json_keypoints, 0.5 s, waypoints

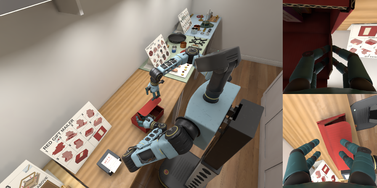R 446 -57 259, 14 3 -99, -96 27 -12, 50, tips 19 -33 131, 19 33 131, -19 33 131, -19 -33 131. L 448 112 142, 97 3 -26, -4 100 -2, 0, tips 18 8 129, 19 -4 130, -19 -7 130, -19 6 130. Base. Camera -12 517 1059, 48 -49 -73, -76 -65 -7
{"right": {"points": [428.9, -61.0, 377.8, 479.0, -66.3, 263.4, 412.1, -47.7, 254.7], "thumb": [18.6, -33.3, 131.1], "index": [18.6, 33.0, 130.7], "middle": [-18.6, 32.6, 131.1], "ring": [-18.6, -33.4, 130.8]}, "left": {"points": [332.0, 108.0, 173.0, 447.5, 121.7, 141.7, 448.2, 101.8, 142.0], "thumb": [18.2, 8.1, 129.4], "index": [18.6, -4.4, 129.6], "middle": [-18.6, -6.5, 130.3], "ring": [-18.6, 5.9, 130.4]}, "base": [0.0, 0.0, 0.000]}

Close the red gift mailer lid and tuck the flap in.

{"right": {"points": [433.5, 5.7, 343.3, 470.4, 5.1, 223.9, 400.0, 5.2, 222.8], "index": [18.6, 32.7, 130.3], "middle": [-18.6, 32.8, 131.1], "ring": [-18.6, -33.7, 131.0]}, "left": {"points": [332.1, 108.7, 172.2, 447.7, 122.5, 141.3, 448.5, 102.5, 141.7], "thumb": [18.2, -11.5, 118.7], "index": [18.6, 23.6, 109.6], "middle": [-18.6, 24.3, 108.2], "ring": [-18.6, -27.8, 103.6]}, "base": [-0.1, 0.0, 0.000]}
